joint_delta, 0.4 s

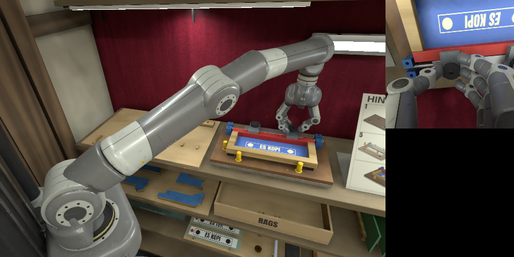R joints 7 61 20 33 -50 108 -152, 805 -13 100, -1 3 -100, -51 86 3, 31, tips 0 -25 174, 30 22 176, 0 29 178, -30 22 176. Torso joints 629. Camera 116 -448 582, 42 73 -54, 85 -52 -5

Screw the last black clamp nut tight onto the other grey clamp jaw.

R459475346531655462785485t500507498i500499500m500491498r500499500
